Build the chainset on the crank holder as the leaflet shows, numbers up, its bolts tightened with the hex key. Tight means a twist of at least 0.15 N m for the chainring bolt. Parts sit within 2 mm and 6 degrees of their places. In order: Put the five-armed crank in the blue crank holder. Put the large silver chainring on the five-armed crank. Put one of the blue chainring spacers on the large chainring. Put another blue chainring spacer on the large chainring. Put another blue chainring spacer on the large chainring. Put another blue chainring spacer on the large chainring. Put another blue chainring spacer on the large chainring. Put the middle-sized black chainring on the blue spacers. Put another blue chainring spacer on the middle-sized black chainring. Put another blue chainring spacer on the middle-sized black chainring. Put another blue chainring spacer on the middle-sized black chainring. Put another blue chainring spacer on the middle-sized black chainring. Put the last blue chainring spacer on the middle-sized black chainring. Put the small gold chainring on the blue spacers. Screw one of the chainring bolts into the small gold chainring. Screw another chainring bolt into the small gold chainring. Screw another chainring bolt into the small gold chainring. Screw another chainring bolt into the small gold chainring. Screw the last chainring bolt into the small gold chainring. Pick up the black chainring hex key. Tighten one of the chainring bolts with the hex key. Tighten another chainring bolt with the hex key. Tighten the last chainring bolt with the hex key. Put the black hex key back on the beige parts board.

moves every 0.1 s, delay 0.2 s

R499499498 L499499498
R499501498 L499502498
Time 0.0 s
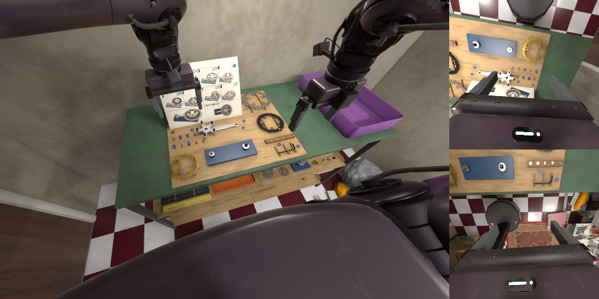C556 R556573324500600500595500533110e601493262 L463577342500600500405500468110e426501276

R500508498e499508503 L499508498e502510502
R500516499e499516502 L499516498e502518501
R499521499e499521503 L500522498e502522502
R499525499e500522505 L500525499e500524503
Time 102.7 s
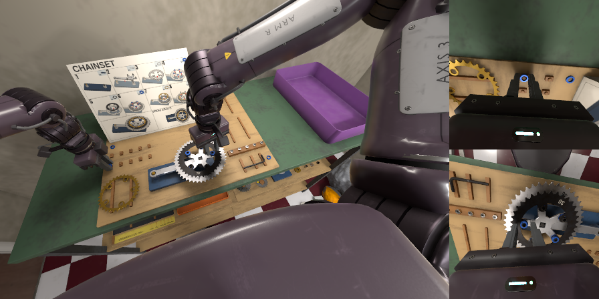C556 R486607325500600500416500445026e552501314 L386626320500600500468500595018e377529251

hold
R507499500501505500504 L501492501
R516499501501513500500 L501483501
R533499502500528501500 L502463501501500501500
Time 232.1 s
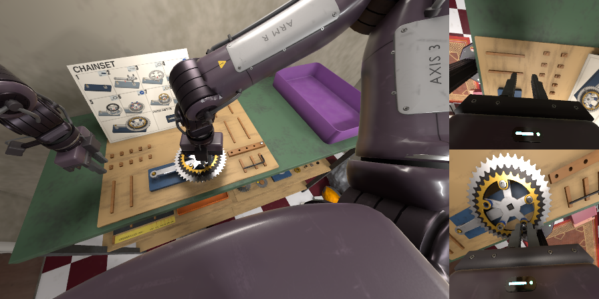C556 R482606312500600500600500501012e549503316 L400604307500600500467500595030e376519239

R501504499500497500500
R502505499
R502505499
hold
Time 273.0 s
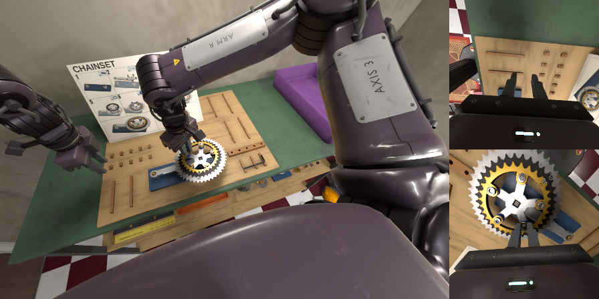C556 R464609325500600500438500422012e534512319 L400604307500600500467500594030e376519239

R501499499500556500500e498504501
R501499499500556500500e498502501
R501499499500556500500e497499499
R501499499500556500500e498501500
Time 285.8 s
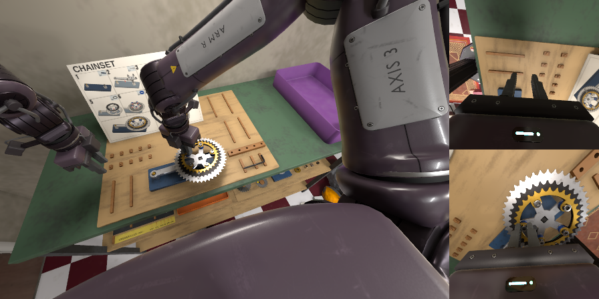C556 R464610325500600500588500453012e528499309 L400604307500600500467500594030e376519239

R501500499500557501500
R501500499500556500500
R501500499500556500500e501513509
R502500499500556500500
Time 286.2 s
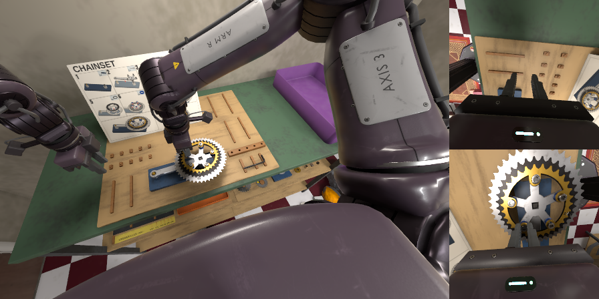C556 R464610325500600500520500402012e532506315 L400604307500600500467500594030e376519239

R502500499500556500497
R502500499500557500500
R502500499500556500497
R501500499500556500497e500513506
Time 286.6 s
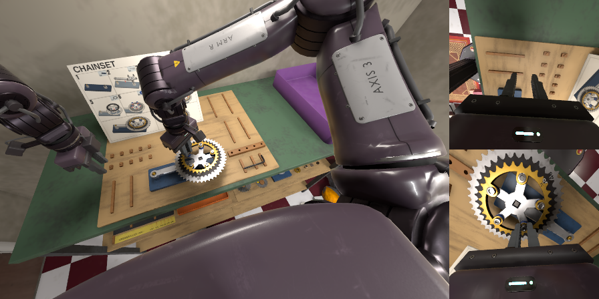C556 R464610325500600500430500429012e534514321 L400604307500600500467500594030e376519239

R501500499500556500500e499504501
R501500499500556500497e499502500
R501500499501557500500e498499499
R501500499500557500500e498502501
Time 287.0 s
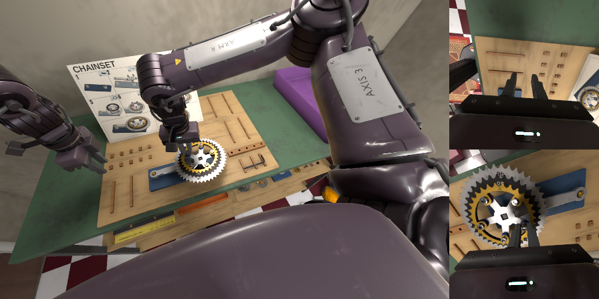C556 R464610325500600500400500497012e534516322 L400604307500600500467500594030e376519239

R501500499500556500500e498501500
R501500499500556500500e498501500
R501500499500557500500e498500500
R501500499500557500500e499502501
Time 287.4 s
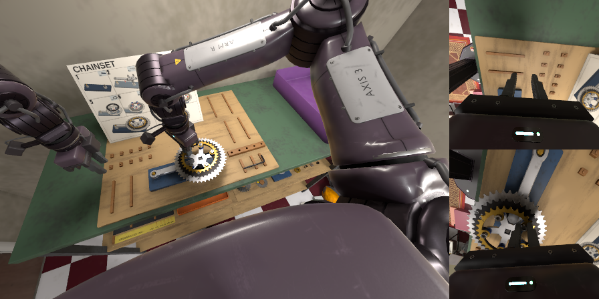C556 R464610325500600500433500575012e534517322 L400604307500600500467500594030e376519239

R501500499500556500497e499502500
R501500499500556500500e500503501
R501500499500556500500e500502501
R501500499500553500500
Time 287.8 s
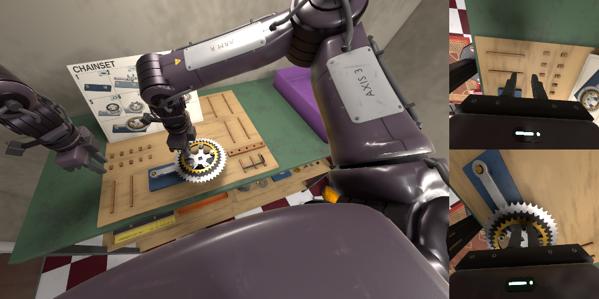C556 R464610325501600500515500599012e534517322 L400604307500600500467500594030e376519239

R501500499500532500500e500505502
R501500499500511500500
hold
hold
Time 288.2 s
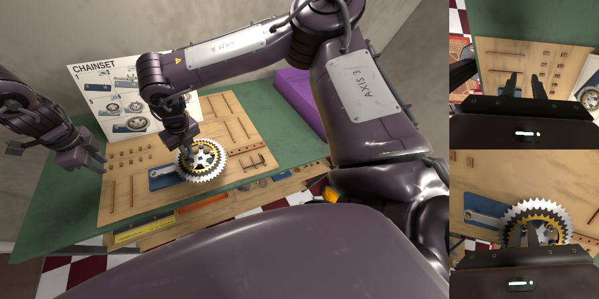C556 R464610325500600500575500566012e534518322 L400604307500600500467500594030e376519239

hold
hold
R501500499500500501510
R501500499500500501509
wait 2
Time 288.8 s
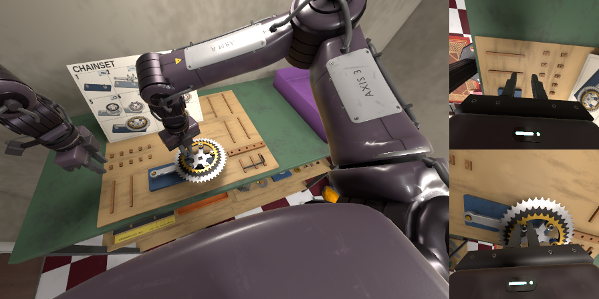C556 R464610325500600500577500564012e535518323 L400604307500600500467500595030e376519239

hold
hold
R502496500
R502489500
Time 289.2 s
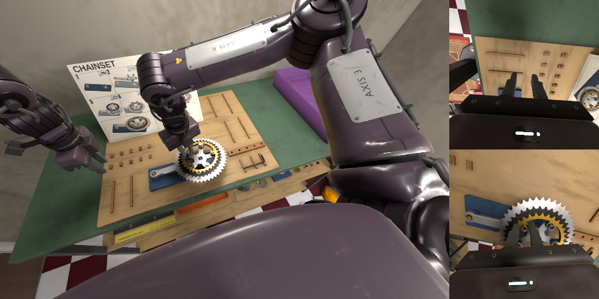C556 R464610325500600500577500564021e535518323 L400604307500600500467500594030e376519239

R502485499500497500500
R504486498500493500500
R510491499500482500503
R518496498500467500500e512490497
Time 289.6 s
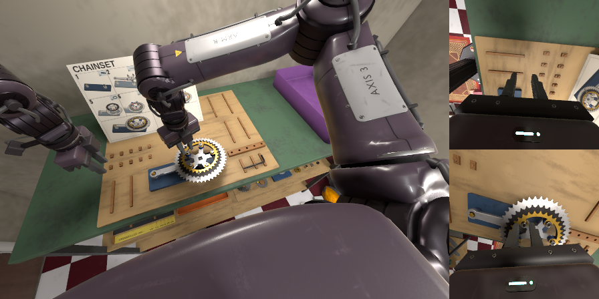C556 R464606325500600500574500567021e536516322 L400604307500600500467500595030e376519239

R523499498500457500500e516487496
R525499498500451500500e518488496
R525499497500448500500e518488495
R525500497500448500500e519488494
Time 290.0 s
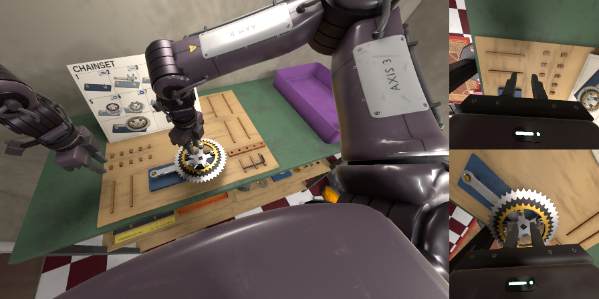C556 R473604324500600500520500598024e544510320 L400604307500600500467500595030e376519239

R526500498500448500500
R526499498500448500500
R526499497500448500500e519489492
R526499497500448500500e518489490
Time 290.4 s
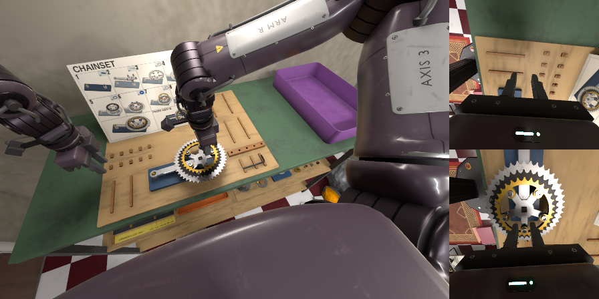C556 R483604323500600500451500587024e551506318 L400604307500600500467500595030e376519239

R526499497500448500500e518491490
R526500498500448500500e518491490
R526500498500448500500e521499495
R526499498500448500500e523505498
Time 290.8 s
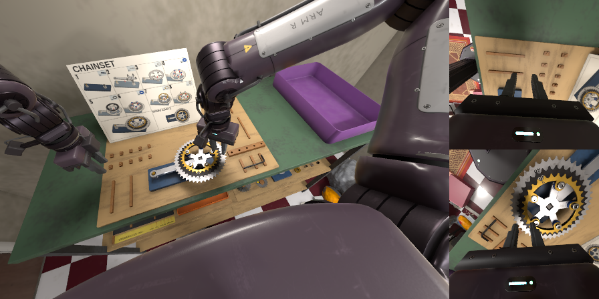C556 R494604322500600500403500525024e560501314 L400604307500600500467500594030e376519239

R526500498500448500500e525510499
R525500497501448500500e527515500
R525500497500448500500e526512497
R526499497500448500500e525512495
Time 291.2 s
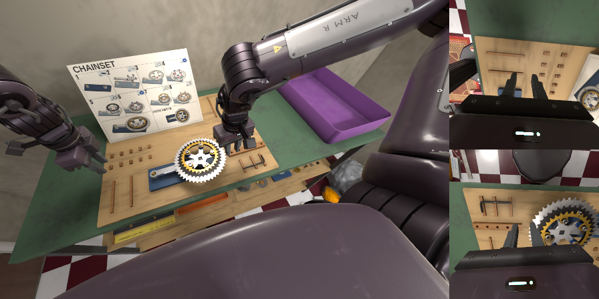C556 R505604322500600500415500447024e571503311 L400604307500600500467500594030e376519239

R525502497500448500500e524513496
R525508497500448499500
R523520497500452499500e517516500
R519534498500460500500e514531508
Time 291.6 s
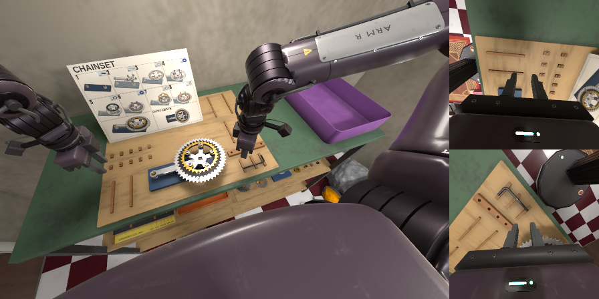C556 R516605321500600500479500402024e584509309 L400604308500600500467500595030e375519239

R514536499500472500500e510532510
R507525499501486500500
R502512499
R500503498500499500500
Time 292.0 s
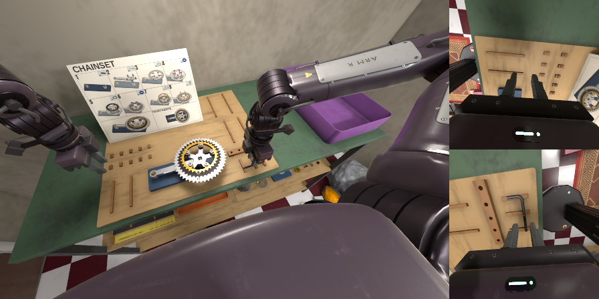C556 R523619320500600500531500405024e590519311 L400604307500600500467500594030e375519239

R500500498
hold
hold
R501508499e498510505
R500516499e498516508
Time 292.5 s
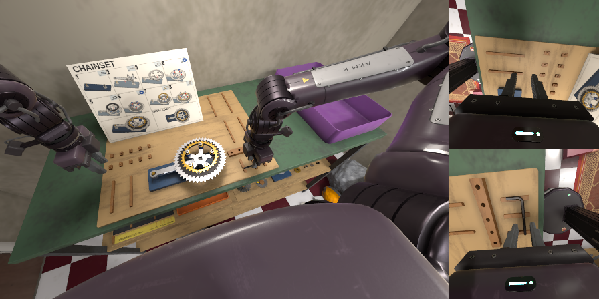C556 R523621320500600500533500406024e590521312 L400604308500600500467500594030e376519239

R500516499e497513507
R501512500
R501506499
hold
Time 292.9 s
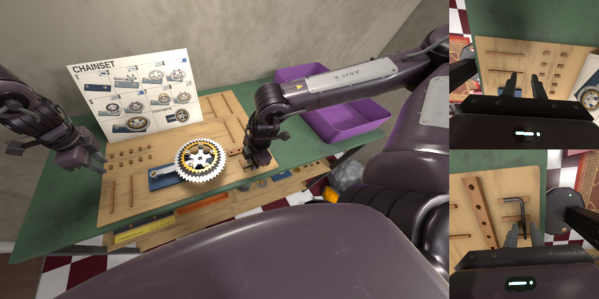C556 R523626320500600500533500406024e590526314 L400604307500600500467500594030e376519239

hold
R500500499500500500476
hold
hold
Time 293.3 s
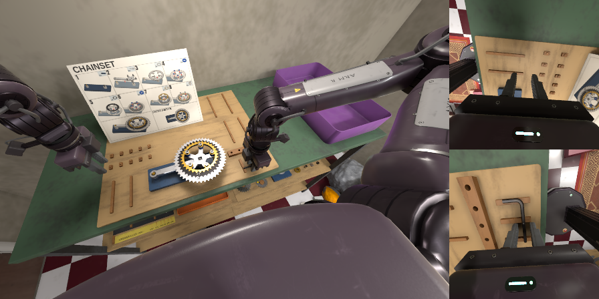C556 R523628320500600500533500406024e590527314 L400604307500600500467500595030e376519239

hold
hold
hold
hold
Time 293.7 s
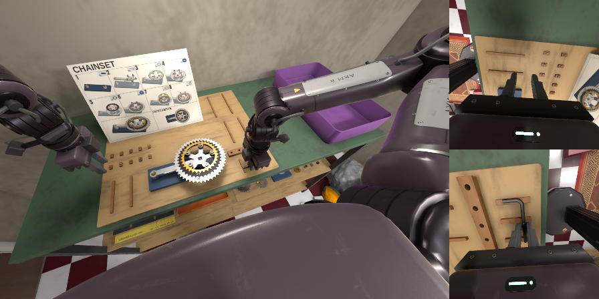C556 R523628320500600500533500406007e590527314 L400604307500600500467500594030e376519239

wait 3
R500499499
hold
R500499499
hold
hold
R500494499
R500486499500501500500
R497470499500507501500
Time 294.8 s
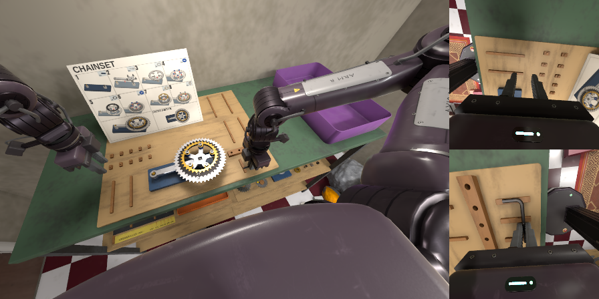C556 R523628320500600500533500406006e590527314 L400604307500600500467500594030e376519239

R492454500499515503500
R484444500496527506500e508484487
R478441500494539508500e506485488
R474439501491546509500e503483489
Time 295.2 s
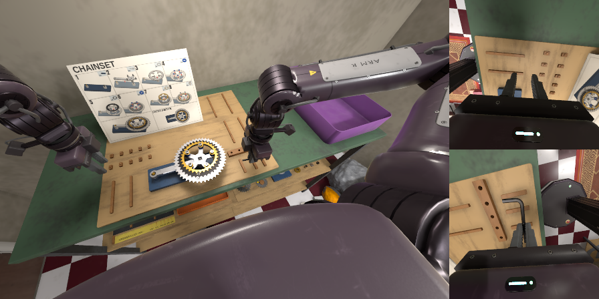C556 R520612320496600499516500401006e593523311 L400604307500600500467500595030e375519239

R472441502488548509500e500481490
R471451502487548508500e498487495
R471465501485547508500e497498501 L501499499
R472480501482547507500e498506506 L504495500501503499500
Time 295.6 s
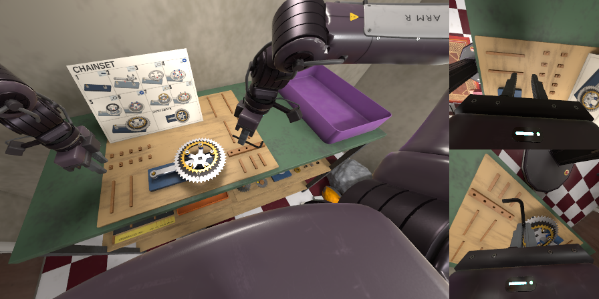C556 R509586321480598493450484415006e595515305 L400604308500600500467500595030e376519240

R473492502480546506500e498510508 L511489501502508497500
R473498502479545506500e497516510 L525475504504518492500
R472498501477545505500 L539460507507528487500e505484493
R473497501475544504500 L549450508511535485500e506482490
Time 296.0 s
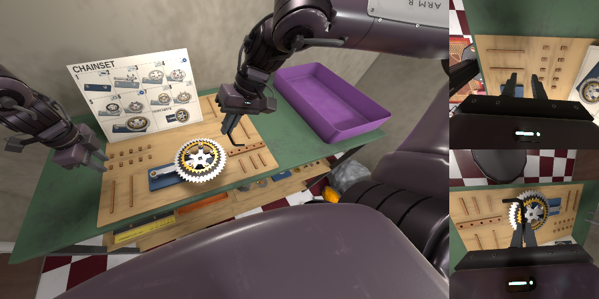C556 R494579322461591486410459485006e594519308 L406598309507600503481499598030e376517238

R473497501473543503500 L554447508515539484500e504488492
R473498501471541503500 L555449509518539485500e501496495
R473498502469540503500 L555453510521538485500e499502499
R475498502469536502500 L555461510523537486500
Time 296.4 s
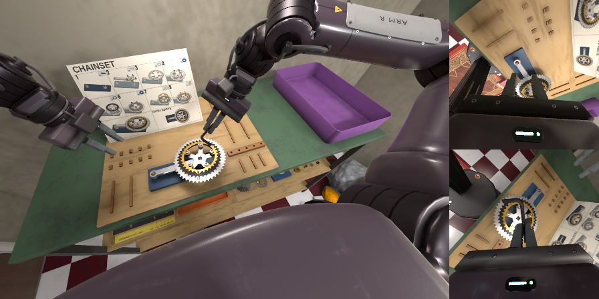C556 R483578323447583481423463551006e592523311 L425579312530595511529480594030e377512234

R478497502472531501500 L554469510526536487500
R485498501480521500500 L550481509527531489500
R492499499489511500500 L543491507524525490500
L529496504517517493500
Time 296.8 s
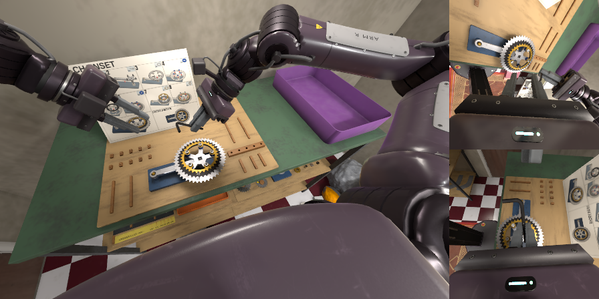C556 R472577324434572477464497593006e590531315 L452563317558579520566440546030e375516234

L515498502510508496500
R500499499500500501500 L507499500504503498500
L502500499
R501499499500500500500
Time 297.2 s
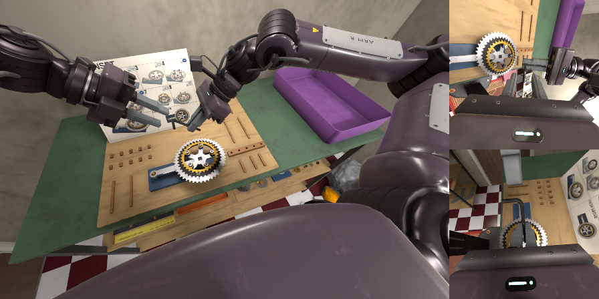C556 R471577324433571477467500594006e590531315 L460562319566571523567430523030e374518235

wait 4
L500500498
hold
hold
hold
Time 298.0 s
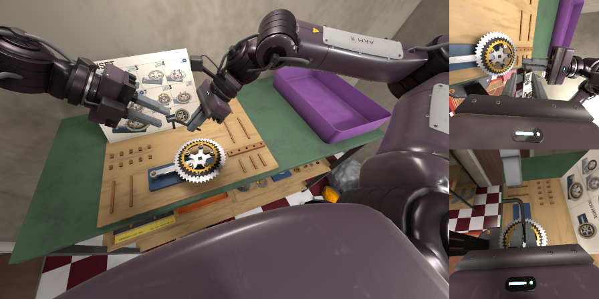C556 R471577324433571477467500594006e591532315 L460562319567571522567429523030e374519235

L508507502
L516514504e504498513
L517516505
L514513504501499499500
L510508502
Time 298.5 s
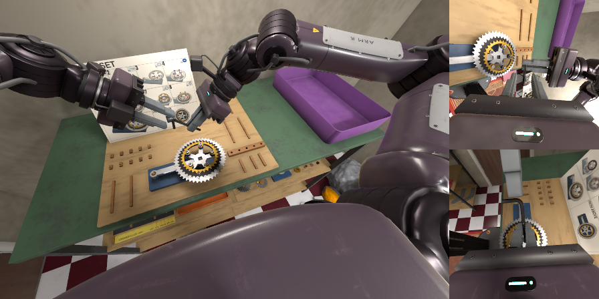C556 R471577324433571477467500594006e591532315 L463565320567571522567429523030e375518238

L506505500
hold
L501500499
L500499499500500500470
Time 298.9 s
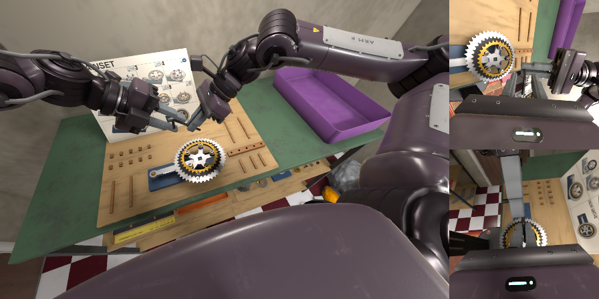C556 R471577324433571477467500594006e591532315 L468570321567570523566429523030e376519241

hold
hold
hold
hold
hold
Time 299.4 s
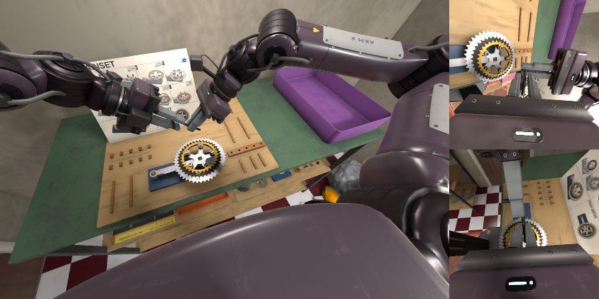C556 R471577324433571477467500594006e591532315 L468570321567570523566429523007e376519241

hold
hold
R500500498500500500518
hold
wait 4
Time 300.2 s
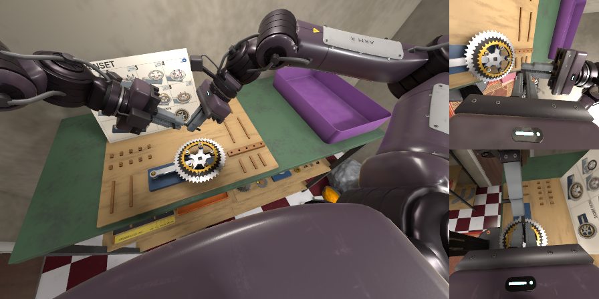C556 R471577324433571477467500594010e591532315 L468570321567570523566429523006e376519241

hold
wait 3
R505495501
R510489503
R518482505
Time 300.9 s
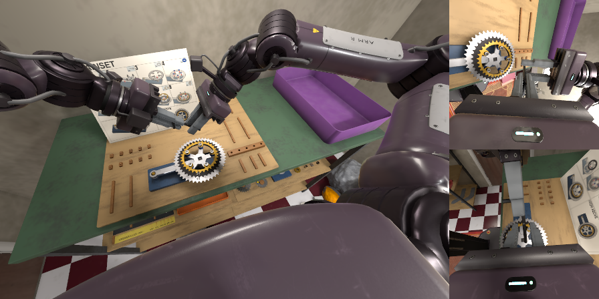C556 R472577324433571477467500594024e591532315 L468570321567570523566429523006e376519241

R526478507
R533482510
R540490513
R548493516e520502480 L502500500496497501500
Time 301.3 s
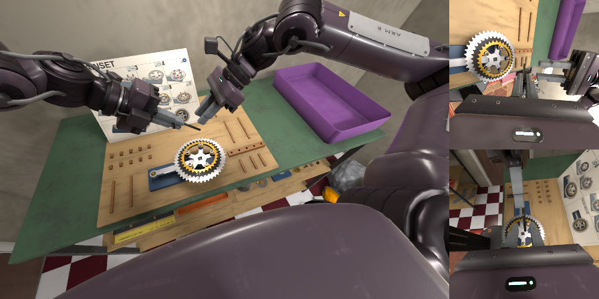C556 R481569327433571477467500595024e596531311 L468570321567570523566429523006e376519241

R553494518 L504500500491492501500
R553494517 L508501501481481503500
R547495515 L511502502472470505500
R532497510 L514502503469463506500e528478531
